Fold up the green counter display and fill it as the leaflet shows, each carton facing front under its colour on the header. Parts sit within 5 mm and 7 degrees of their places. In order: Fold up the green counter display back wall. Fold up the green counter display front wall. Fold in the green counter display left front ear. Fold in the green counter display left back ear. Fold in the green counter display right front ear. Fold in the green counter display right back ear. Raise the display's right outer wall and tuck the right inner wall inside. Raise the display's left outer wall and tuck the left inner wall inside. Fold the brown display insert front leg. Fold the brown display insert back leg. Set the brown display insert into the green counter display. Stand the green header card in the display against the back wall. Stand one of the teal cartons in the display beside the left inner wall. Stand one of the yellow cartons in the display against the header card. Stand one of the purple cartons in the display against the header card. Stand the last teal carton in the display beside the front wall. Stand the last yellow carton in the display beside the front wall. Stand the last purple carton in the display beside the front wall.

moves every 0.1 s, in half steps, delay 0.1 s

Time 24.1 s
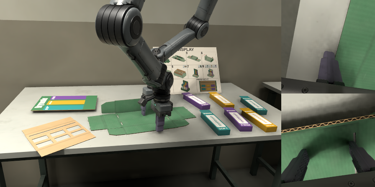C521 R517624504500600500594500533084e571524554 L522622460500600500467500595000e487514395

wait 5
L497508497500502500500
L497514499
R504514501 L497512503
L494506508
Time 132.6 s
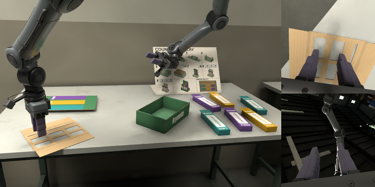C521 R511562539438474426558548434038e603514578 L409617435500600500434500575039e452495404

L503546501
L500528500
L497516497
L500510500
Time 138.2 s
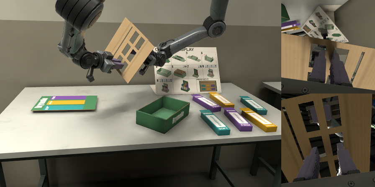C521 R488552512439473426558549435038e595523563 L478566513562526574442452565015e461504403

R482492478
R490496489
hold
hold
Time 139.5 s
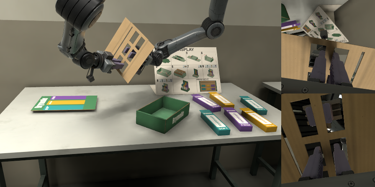C521 R485551509439473426558549435020e593524561 L478566513562526574442452565015e461504403

R500500500500500500494
hold
R500500500500500500495
hold
R500500500500500500495
R500502500500500500504
hold
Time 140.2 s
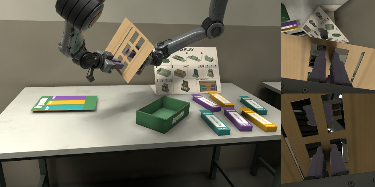C521 R485551509439473426558549434015e593524561 L478566513562526574442452565015e461504403

hold
R500500500
hold
L500500500500500500525
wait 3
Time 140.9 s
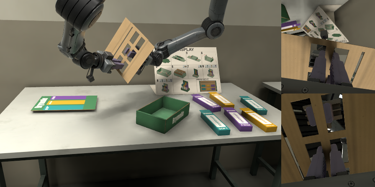C521 R485551509439473426558549434015e593524561 L478566513562526574442451565019e461504403

hold
hold
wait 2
L496498493
L486494484
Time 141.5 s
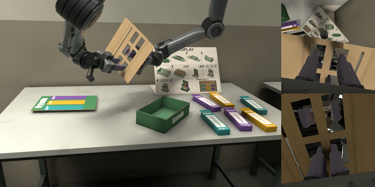C521 R485551509439473426558549434015e593524561 L478566513562526574442452565040e461504403

L476490472
L468488462
L487490456502496499500
L527502453508488497500
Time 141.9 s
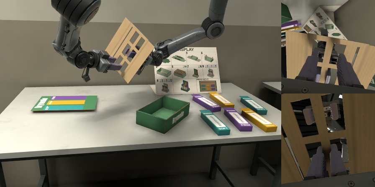C521 R485551509439473426558549435015e593524561 L472564507561526575442451565040e460500397

L558512451511482496500
L564512451513478496500
L560510451514478497500
L561512450514480497500
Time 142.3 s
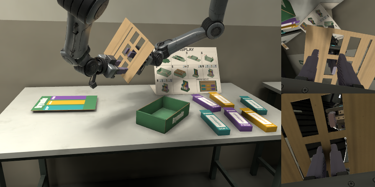C521 R485551509439473426558549435015e593524561 L484566496551518584432448552040e472498383

L549510463509484497500
L524504484504492499500
hold
hold
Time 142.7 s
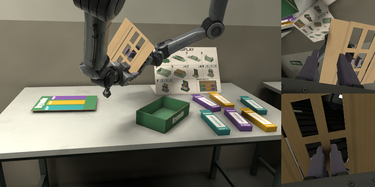C521 R485551509439473426558549434015e593524561 L492567489543513589427446543040e478497378

hold
L519510532506494498500
L531516561510488499500
L523506558508492497500
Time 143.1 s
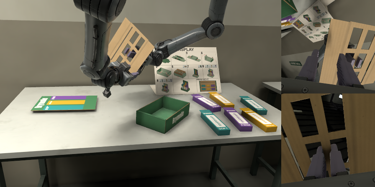C521 R485551508439473426558549434015e593524561 L494569494540510591426446539040e483503382

L496492533
L475484508
L473484494
L475486487
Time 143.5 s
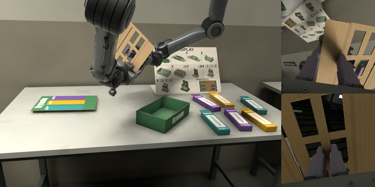C521 R485551509439473426558549434015e593524561 L493567500538508592424445536040e482503383

L472484486
L467480490503498501500
L464478493
L462474506
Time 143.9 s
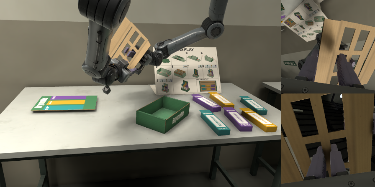C521 R485550509438472426557549434015e593524561 L487564497538508592425445536040e479500381

L462472519
L468474530
L476476535
L485482539
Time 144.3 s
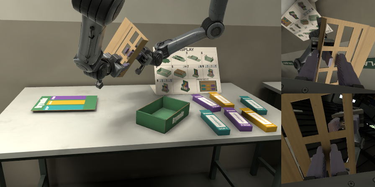C521 R485551509438473426557549434015e593524561 L480559501538508592425445536040e476500383

L494488538
L500494532
L503496527
L503500516
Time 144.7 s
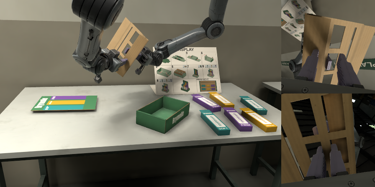C521 R485551509438473426558549434015e593524561 L479557508538507592425445536040e476503386

L501500504
L496498489
L491498473500500500500
L487498460496506501500
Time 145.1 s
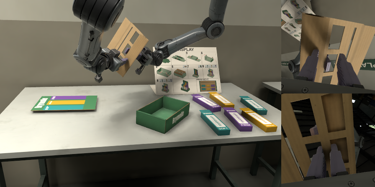C521 R485551509439473426558549434015e593524561 L479556507538507592425445536040e476501385

L484498453491512503500
L474494447489518504500
L468488454486522503500
L465478501484524503500
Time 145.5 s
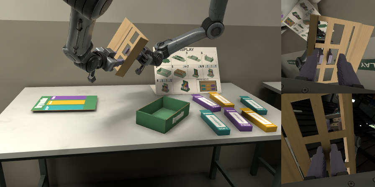C521 R485551509439473426558548434015e593524561 L474556497547515587430446547040e467492382

L466470551485524505500
L469466578485524505500
L469466578484526503500
L466464576484526503500
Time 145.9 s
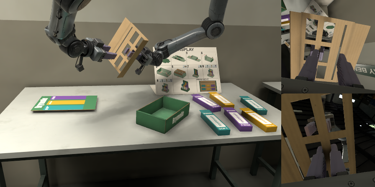C521 R485551509439473426558549434015e593524561 L467549508561526575442451565040e455494398

L465462577483524506500
L466464576483524506500
L469466571485524505500
L479478545
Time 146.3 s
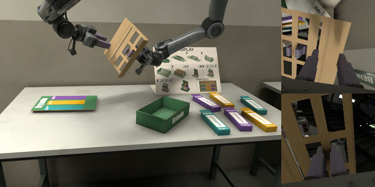C521 R485551509439473426558549434015e593524561 L460541524573536558457458580040e442492424

L492492515498506501500
L501502497498502501500
L500500500
hold
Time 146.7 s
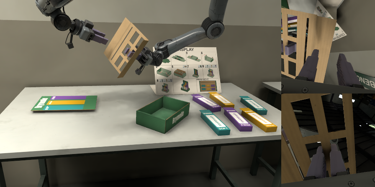C521 R485551509439473426558549434015e593524561 L458539528575539553461460583040e441491428

L505502503
L527512523496506501500e497496522
L549524539492510503500e494500546
L544522525494508502500
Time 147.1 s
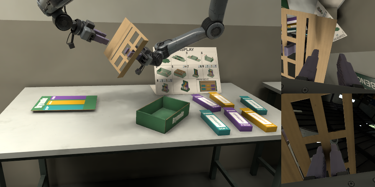C521 R485551508439473426558549434015e593524561 L462541531576540550464462585040e440491433

L527518497
L508512474
L497504467
L491498467
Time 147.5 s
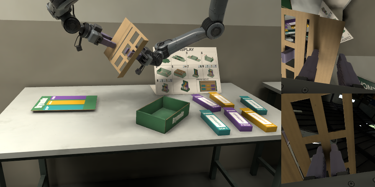C521 R485551509439473426558549435015e593524561 L467545530577542548466463587040e441492430

L489498466
L492502463
L499506458
L511512456
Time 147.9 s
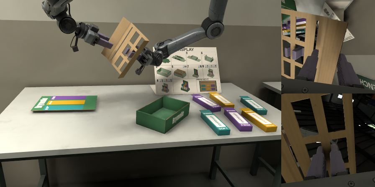C521 R485551508439473425559549435015e593524562 L464544523577541549466462586040e441490423

L520518458
L526522464
L531524473
L535526484
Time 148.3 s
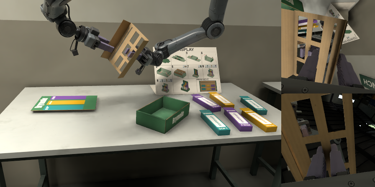C521 R485551509439473426558548435015e593524561 L468548514577541548466463586040e443491416

L532524496
L527518504
L521512506
L512506504
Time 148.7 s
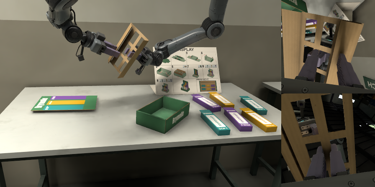C521 R485551509439473426558548434015e593524561 L474552514577541548466463586040e445494415

hold
L490494495
L477488487500500500500
L465482482504494499500
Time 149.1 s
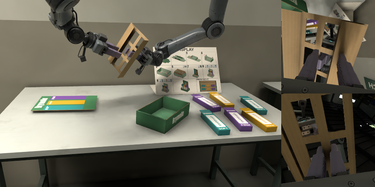C521 R485551509438473426558548434015e594524561 L474552513577541548466463586040e445492415

L460478480508486497500
L456476468511482496500
L458478461513480496500
L472488473
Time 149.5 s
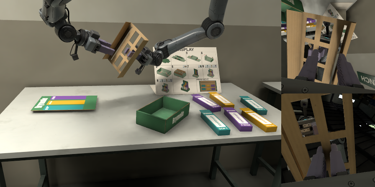C521 R485551509439473426558549435015e593524561 L465547507572536559457458580040e447488403

L491496492
L499498504503498501500
hold
L501502497500500500500
